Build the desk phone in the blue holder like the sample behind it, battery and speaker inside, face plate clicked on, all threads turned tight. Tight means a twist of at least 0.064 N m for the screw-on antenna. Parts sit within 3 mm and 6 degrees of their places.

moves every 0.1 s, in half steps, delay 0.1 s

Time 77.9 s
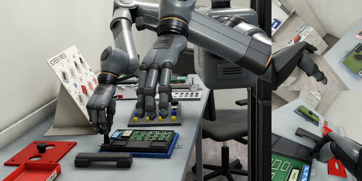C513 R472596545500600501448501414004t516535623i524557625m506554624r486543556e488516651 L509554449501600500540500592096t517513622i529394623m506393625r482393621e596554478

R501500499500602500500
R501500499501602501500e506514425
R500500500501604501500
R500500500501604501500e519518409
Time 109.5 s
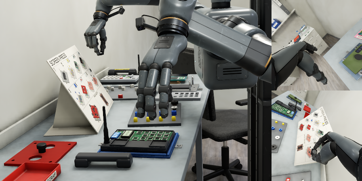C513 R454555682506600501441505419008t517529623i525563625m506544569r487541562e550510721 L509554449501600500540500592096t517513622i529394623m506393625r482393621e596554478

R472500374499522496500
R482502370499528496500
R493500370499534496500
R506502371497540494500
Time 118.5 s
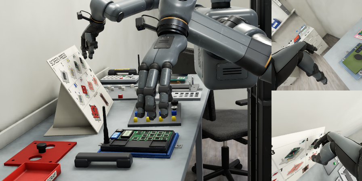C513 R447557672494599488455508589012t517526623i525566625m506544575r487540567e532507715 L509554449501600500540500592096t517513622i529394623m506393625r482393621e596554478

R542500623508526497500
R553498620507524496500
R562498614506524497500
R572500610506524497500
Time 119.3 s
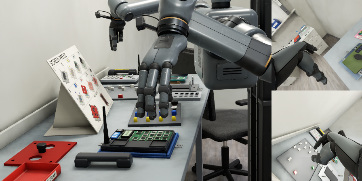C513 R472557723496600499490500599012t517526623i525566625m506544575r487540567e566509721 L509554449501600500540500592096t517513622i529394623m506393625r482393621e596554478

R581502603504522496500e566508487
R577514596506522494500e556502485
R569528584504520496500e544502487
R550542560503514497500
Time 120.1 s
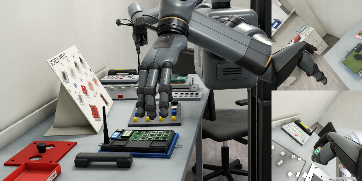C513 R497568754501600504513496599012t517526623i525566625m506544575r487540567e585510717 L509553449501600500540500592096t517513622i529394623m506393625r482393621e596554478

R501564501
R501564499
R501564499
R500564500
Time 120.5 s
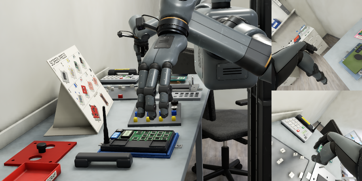C513 R498582755501600504513496599012t517526623i525566625m506544575r487540567e582509717 L509554449501600500540500592096t517513622i529394623m506393625r482393621e596554478

R500564500
R500560500
R500552500
R501532499
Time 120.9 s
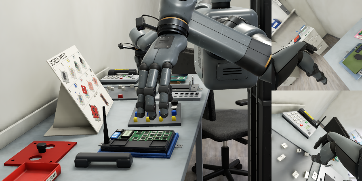C513 R498596755501600504513496599012t517526623i525566625m506544575r487540567e577510719 L509554449501600500540500592096t517513622i529394623m506393625r482393621e596554478

hold
hold
R500498500
hold
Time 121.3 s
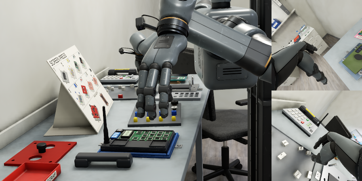C513 R498600755500600504513496599012t517526623i525566625m506544575r487540567e575510719 L509554449501600500540500592096t517513622i529394623m506393625r482393621e596554478

hold
R493514504
R486526506
R489528506
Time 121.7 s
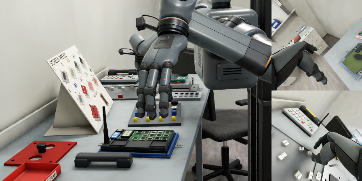C513 R497602756500600504513496599012t517526623i525566625m506544575r487540567e574510720 L509554449501600500540500592096t517513622i529394623m506393625r482393621e596554478

R492524503
R499522501
R500518500
R501510501
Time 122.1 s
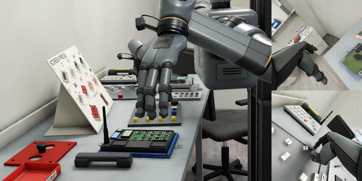C513 R495607756501600504513496599012t517526623i525566625m506544575r487540567e569511721 L509554449501600500540500592096t517513622i529394623m506393625r482393621e596554478

R500504500
hold
hold
Rt500502501i500496500
Rt500504501i500494500
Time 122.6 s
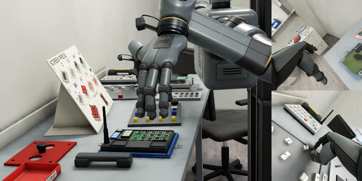C513 R495608756500600504513496599012t517526623i525565625m506544575r487540567e568511721 L509554449501600500540500592096t517513622i529394623m506393625r482393621e596554478

Rt500504500i500494500
Rt500506500i500494500
Rt500506500i500494500
Ri500494500
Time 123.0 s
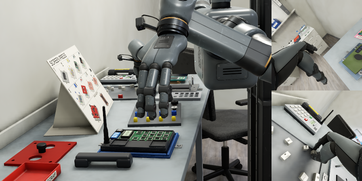C513 R495608756500600504513496599003t517531624i525559625m506544575r487540567e568511721 L509554449501600500540500592096t517513622i529394623m506393625r482393621e596554478

Rt500502499i500496499
Rt500504498i499495497m500500498r500500498
Rm500500497r500500497
Ri500496498
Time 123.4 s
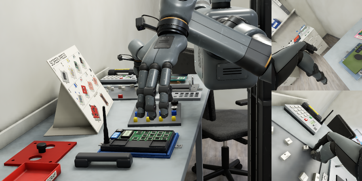C513 R495608756500600504513496599002t516532624i524557625m506544574r487540566e569511721 L509554449501600500540500592096t517513622i529394623m506393625r482393621e596554478

Rm500500497r500500497
hold
hold
R500480500t502504499m500500498r500501499
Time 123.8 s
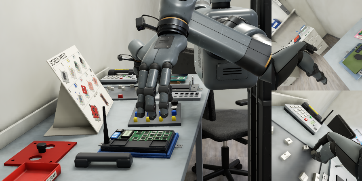C513 R495608756500600504513496599002t516532623i524557625m506544571r487540563e568511721 L509554449501600500540500592096t517513622i529394623m506393625r482393621e596554478

R500456500
R499430499e538498493
R497416494500494500500
R491422475500474500500
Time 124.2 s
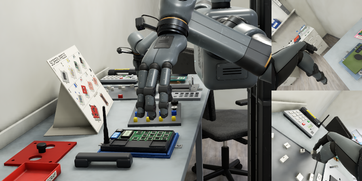C513 R495597756500600504513496599002t517532623i524557625m506544569r487541562e573511720 L509554449501600500540500592096t517513622i529394623m506393625r482393621e596554478

R485442452497454500500
R480466438497442500500
R477482432497436500500
R477494432497434500500e538500484
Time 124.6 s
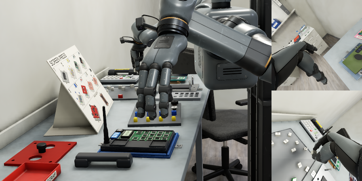C513 R492586745499600503478497598002t517532623i524557625m506544569r487541562e584509717 L509554449501600500540500592096t517513622i529394623m506393625r482393621e596554478

R477498432496432501500e535500484
R477500432496432501500e527500487
R477500432496434501500e518498490
R477500432496434499500e511498494
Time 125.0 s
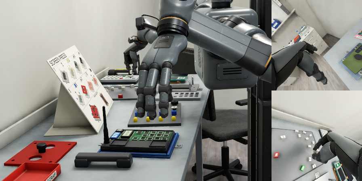C513 R487585731498600501434498575002t517532623i524557625m506544569r487541562e591509713 L509553449501600500540500592096t517513622i529394623m506393625r482393621e596554478

R477502432496434499500e503498497
R475502431496434499500e496496501
R477500432496432499500e487496504
R477500432496434499500e480496509
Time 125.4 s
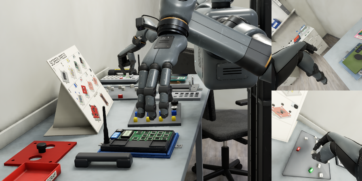C513 R482585716500600498406500535002t517532623i524557625m506544569r487541562e591508713 L509554449501600500540500592096t517513622i529394623m506393625r482393621e596554478

R477500432499434499500e473500513
R477500432499432499500e466506517
R478500431499432499500
R480500427497432497500
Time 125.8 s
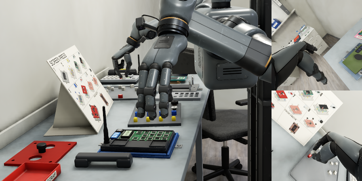C513 R477585701502600498401501486002t517532623i524557625m506544569r487541562e586508716 L509554449501600500540500592096t517513622i529394623m506393625r482393621e596554478

R481500425499432496500
R481500422500434497500
R482500421500434497500
R485500418500434497500
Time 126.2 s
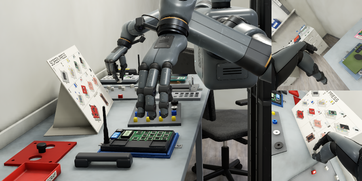C513 R473585685505600500419503441002t517532623i524557625m506544569r487541562e574510720 L509554449501600500540500592096t517513622i529394623m506393625r482393621e596554478

R489500414500432497500
R491500410500432497500
R492500405500434497500
R495500400501434499500
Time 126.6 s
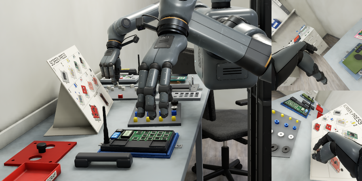C513 R470585666506600503458505410002t517532623i524557625m506544569r487541562e555510721 L509554449501600500540500592096t517513622i529394623m506393625r482393621e596554478

R499498393503434497500e397492474
R506500385503434497500
R510500378504436499500
R519500373503440500500
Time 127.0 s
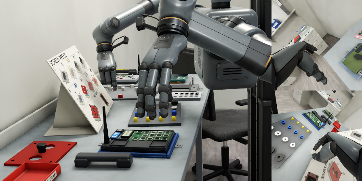C513 R471585642505600509506508401002t517532623i524557625m506544569r487541562e533509716 L509554449501600500540500592096t517513622i529394623m506393625r482393621e596554478

R524500370503444500500e399496429
R530500370503450500500
R534500371503456500500
R541500372503462500500e424502409
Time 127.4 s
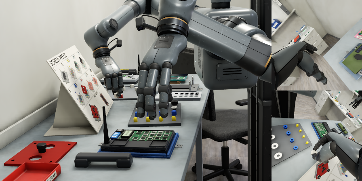C513 R476585614501599513545511411002t517532623i524557625m506544569r487541562e510509701 L509554449501600499540500592096t517513622i529394623m506393625r482393621e596554478

R544500375504468501500e434496399
R546500377504470501500e443500393
R547498375501470501500e451506384
R547498372501470501500e462504379
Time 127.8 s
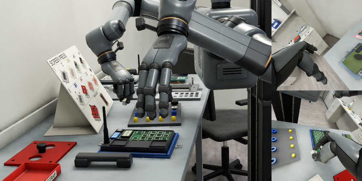C513 R486585587497599517565514426002t517532623i524557625m506544569r487541562e495510679 L509553449501600499540500592096t517513622i529394623m506393625r482393621e596554478

R546502377501470501500e472510372
R543510385501472501500e483518377
R540520394501476501500e495522383
R529534422500482503500e501526411
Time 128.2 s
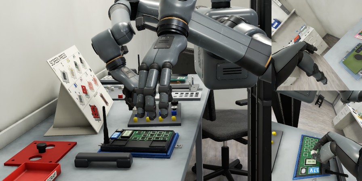C513 R495587561493598518580516442002t517532623i524557625m506544569r487541562e489512652 L509554449501600500540500592096t517513622i529394623m506393625r482393621e596554478

R518542450500488503500
R508548477499494501500
R504546493
R501530499
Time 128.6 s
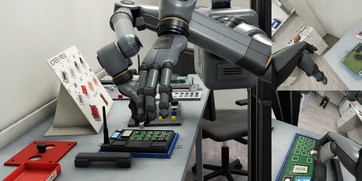C513 R499596551491598518584517448002t517532623i524557625m506544569r487541562e489518637 L509554449501600500540500592096t517513622i529394623m506393625r482393621e596554478

hold
hold
hold
hold
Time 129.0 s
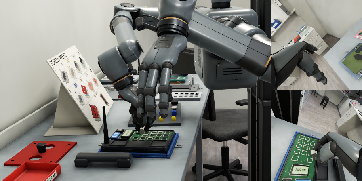C513 R499598551491598517584517448002t517532623i524557625m506544569r487541562e489520636 L509554449501600500540500592096t517513622i529394623m506393625r482393621e596554478

R499512504500500506500
R500522506499502510500
R503520503497502509500
R503514500497502506500
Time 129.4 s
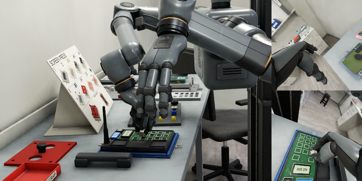C513 R499601552486598517582521447002t517532623i524557625m506544569r487541562e489520637 L509554449501600500540500592096t517513622i529394623m506393625r482393621e596554478

R501512499
R501508499
R503504497
R503502497
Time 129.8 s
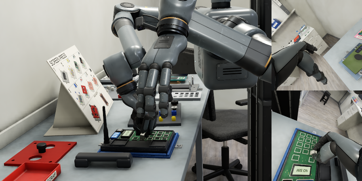C513 R499603551485598516582522447002t517532623i524557625m506544569r487541562e489520636 L509554449501600500540500592096t517513622i529394623m506393625r482393621e596554478

R503502497
hold
hold
Rt501504499i500498499
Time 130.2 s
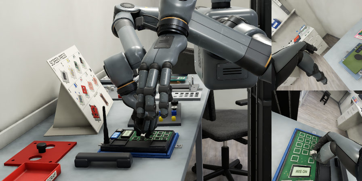C513 R499604551485598516582522447002t517532623i524557625m506544569r487541562e489520636 L509554449501600500540500592096t517513622i529394623m506393625r482393621e596554478

Rt500501500i500499500
R501500499t500499500i500501500
Ri500501500
Rt500498500i500502500
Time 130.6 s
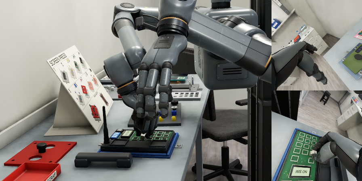C513 R500604551485598516582521447004t517531624i524557625m506544569r487541562e489520636 L509554449501600500540500592096t517513622i529394623m506393625r482393621e596554478

Rt500498500i500503500
Rt500496500i500504500
Rt500498500i500505500m500500502r500500502
Rm500500504r500499503
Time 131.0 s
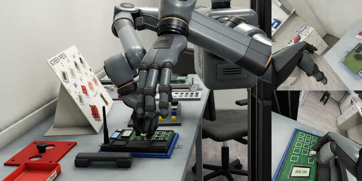C513 R500604551485598516582521447008t517528624i525561625m506544569r487541562e489520636 L509554449501600500540500592096t517513622i529394623m506393625r482393621e596554478

Ri500503500m500500505r500499504
hold
Rm500500502r500500502
hold
Rm500500501
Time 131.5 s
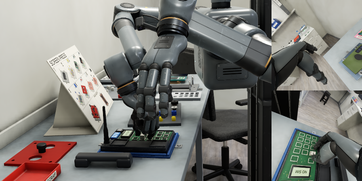C513 R500604551485598516582521447010t517527624i525565625m506544574r487540566e489520636 L509554449501600500540500592096t517513622i529394623m506393625r482393621e596554478

hold
R500498500
R501488499e503486497
R503472497t500498500i500503500
R501450499t500497500
R497432509500502500500i500503500
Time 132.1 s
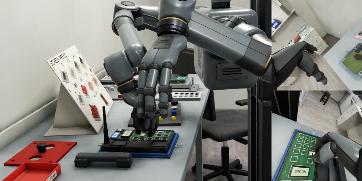C513 R500601550485598516582521447011t517527624i525565625m506544575r487540566e490518636 L509554449501600500540500592096t517513622i529394623m506393625r482393621e596554478

R482436547499514499500e499458564
R465448589497528497500e501454607
R457470618497538497500e508464631
R457490626497540497500e519476634
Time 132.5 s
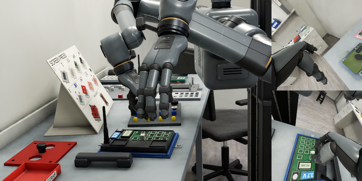C513 R496588559487598516576520438015t517525624i525568625m506544575r487540566e490510649 L509554448501600500540500592096t517513622i529394623m506393625r482393621e596554478

R457500626497540497500e531484631
R456500625497540497500e543488627
R456500625497540497500e555490618
R456500625497540497500e563496610
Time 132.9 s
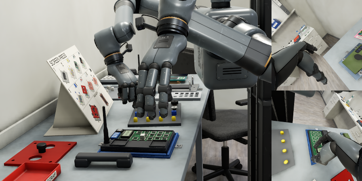C513 R487587587494599516554517418015t517524624i525568625m506544575r487540566e496506678 L509554449501600500540500592096t517513622i529394623m506393625r482393621e596554478

R457500626497540497500e572500601
R459500628497540500500e580506596
R461498628497540500500e586506584
R466500629497540500500e588506573
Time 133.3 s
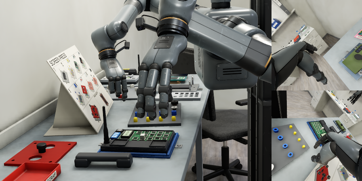C513 R478587614499599513528513405015t517524624i525568625m506544575r487540566e512506700 L509554449501600500540500592096t517513622i529394623m506393625r482393621e596554478

R470500630497542500500e592506563
R476500630497542500500e592508552
R481500630497542500500e592510543
R486500632497542500500e594510536
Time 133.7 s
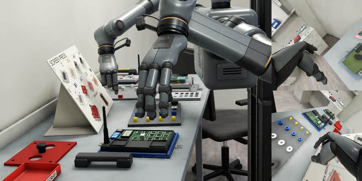C513 R471587642503599510497510401015t517524624i525568625m506544575r487540566e532507715 L509554449501600500540500592096t517513622i529394623m506393625r482393621e596554478

R491500632497542503500e591510528
R495500633497542503500
R501498633497542503500
R507500630499544501500
